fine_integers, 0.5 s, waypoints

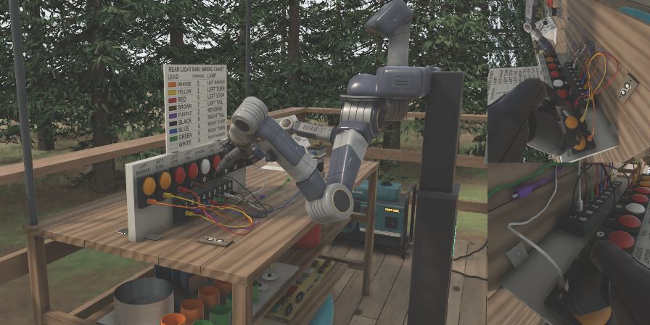R 695 -298 135, 79 -15 -59, -1 97 -26, 6, tips 17 33 124, 16 62 125, 6 45 63, -10 43 56, -22 42 51. L 402 440 286, 71 0 -71, 0 100 0, 13, tips 15 -27 124, 15 -67 126, 6 -44 74, -10 -41 66, -21 -39 59. Base. Camera -224 1534 556, 45 -87 -20, -89 -46 0
69550,-29788,13493,-1484,22174,-2851,572,1748,3264,12414,1586,6185,12493,627,4486,6279,-1023,4311,5581,-2204,4205,5107,40155,44045,28636,65,23567,-4,1288,1534,-2737,12449,1486,-6694,12578,624,-4356,7415,-973,-4066,6560,-2145,-3876,5937,0,0,0

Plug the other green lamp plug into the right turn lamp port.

68941,-29699,13812,-1387,22194,-2906,1231,1548,2764,12414,1485,6585,12493,633,4455,7143,-1012,4149,6366,-2106,3874,5807,40159,44034,28630,69,23566,-6,1279,1488,-2703,12396,1455,-6681,12576,612,-4366,7419,-974,-4059,6504,-2078,-3821,5854,-22,3,-5
